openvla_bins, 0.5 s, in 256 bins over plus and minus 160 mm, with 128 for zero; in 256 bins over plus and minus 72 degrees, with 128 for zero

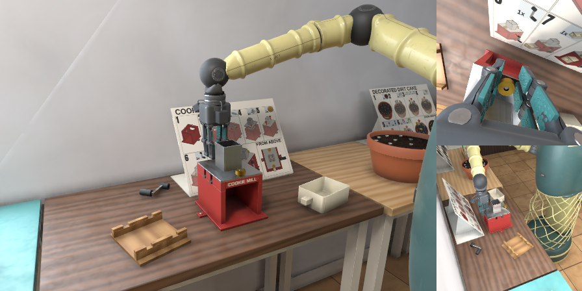R -9 15 979, 0 96 29, 85 -16 50, 27. Base. Camera 469, -1 -95 -30

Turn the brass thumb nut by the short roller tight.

140 128 128 129 225 158 49 128 128 128
